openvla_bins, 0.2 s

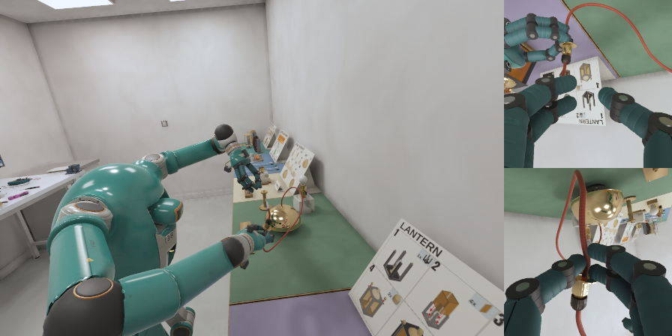R 39 218 766, 40 5 92, -90 -16 40, 1, tips 0 -11 147, 12 7 148, -12 7 147. L 13 64 817, 51 84 -20, 55 -15 82, 20, tips 0 19 145, 12 -19 146, -12 -18 147. Base. Camera 643, -10 -95 -30

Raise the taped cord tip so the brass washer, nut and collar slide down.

128 128 128 128 128 128 0 128 128 128 128 128 128 128 128 128 130 133 127 112 145 114 43 128 129 128 128 128 128 128 127 128 128 128 128
